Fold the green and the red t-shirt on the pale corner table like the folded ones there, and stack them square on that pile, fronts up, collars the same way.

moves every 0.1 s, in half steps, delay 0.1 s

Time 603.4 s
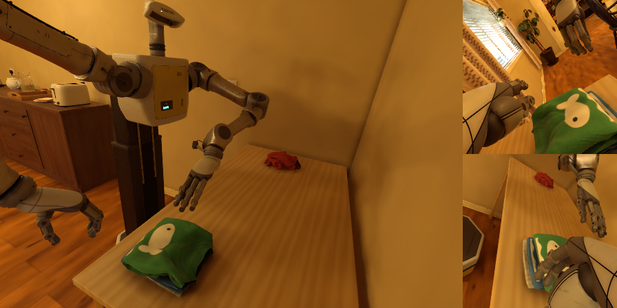C523 R412600349500600500581500559053t513516634i525585636m506585635r489586631e364477367 L480600388493597475527526593039t531395601i529345604m505334610r481343605e533541500

Lt497510510i500505506m500503502
Lt491540529i499513513m500515512r502506507
Lt484577535i497529524m501531520r504517515
Lt482599523i497537524m502539518r506528520
Lm501532513r505529517
Lt493547496m501522506r504520510
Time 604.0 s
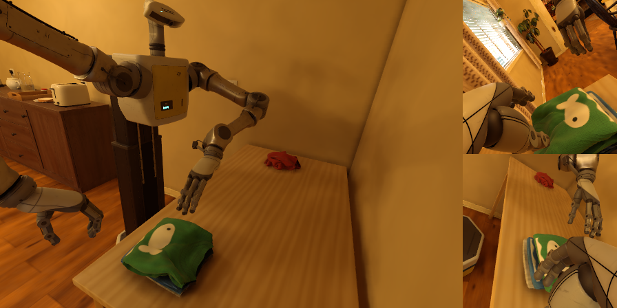C523 R412600349500600500581500559053t513516634i525585636m506585635r489586631e364477367 L480600388493597475527526593089t513479638i526378631m506370631r486365623e533541500

Li499505502m500512503r502517506
Lr501510503
R501496504 L502498506500498500500t500501500i500502501m500505500r500508502
R510492506499500498500 L521488530502490501500i500502501m500503500
R521486509499498496500 L542478555506480500500t500497501i500503501r500502500
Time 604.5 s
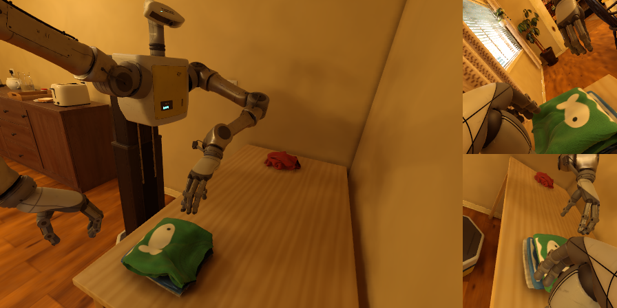C523 R413600349500600500581500559053t513516634i525585636m506585635r489586631e364476367 L480600389493597475526526593104t509509633i525388635m507388635r489387631e534541502

R532480512496498495500 L556474569508474500500t500498500i500503501r500503500
R537476513496498495500 L557474571509472502500t500490502i500508502m500503500r500504500
R541476514496498493500 L556476569509472502500t500499500i500501500r500502500e530478556
R543476513496498493500 L554476568509474502500t500497501i500501500m500501500r500504500
R547474514495498491500 L555478570509474502500t500489501i500504501m500503500
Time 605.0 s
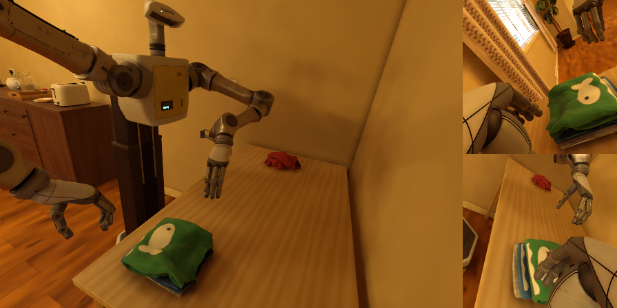C523 R422595352505600497580498560053t513516634i525585636m506585635r489586631e365474368 L495594406497598480503520598094t510503635i525394636m507392635r489391632e543538518

R550472515495496491500 L555480572509474502500t500500499i500500499r500502500
R550472517495496491500 L553482572510472499500t500502498i500502499m500504500r500502500
R550472515496498493500 L553482571510472499500t499505498m500505500r500504500e518470551
R549472513496498493500 L551484571509472502500t500499499i500502499
R547474514495496491500 L549484572509474502500t500492501i500503501m500502500r500504500
